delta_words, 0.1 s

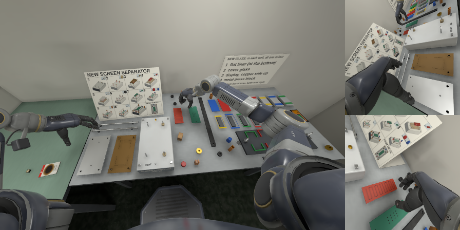R 83 529 505, 0 100 -1, -69 1 73, 39, tips 15 19 125, 23 74 126, 6 73 125, -10 40 66, -22 39 60. L -393 450 245, 0 100 0, -70 0 -71, 96, tips 15 12 123, 21 -106 124, 4 -106 125, -13 -107 122, -28 -104 102. Base. Head -6 52. Camera 622, 0 78 62, 100 0 0

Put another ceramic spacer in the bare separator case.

R right 14 down 7 away 35 cw 9 close 1t500500500i500500500m500500500r500500500l500500500 B500500500
